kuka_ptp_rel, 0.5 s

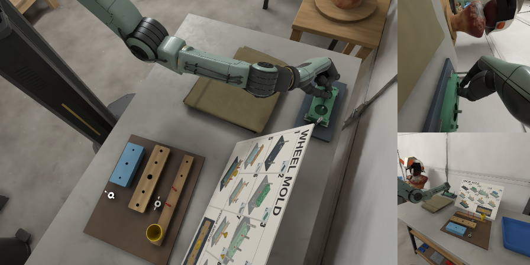R joints 58 37 58 54 -50 -111, 612 -604 56, 43 -60 -67, 89 39 23, 0, tips 19 44 149, 22 68 151, 8 53 79, -14 50 70. Torso joints 588. Base. Camera 120 -783 714, 13 39 -91, 85 -52 -10

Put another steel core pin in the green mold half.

PTP_REL {A1 0.01, A2 0.02, A3 -0.05, A4 0.03, A5 0.00, A6 -0.03}
GRIP(10.8)
SET_thumb({thumb_x 0.7, thumb_y -9.6, thumb_z -1.4})
SET_index({index_x -1.1, index_y 7.7, index_z -0.8})
SET_middle({middle_x 0.0, middle_y 0.8, middle_z 5.4})
SET_ring({ring_x 0.0, ring_y -1.5, ring_z 8.8})
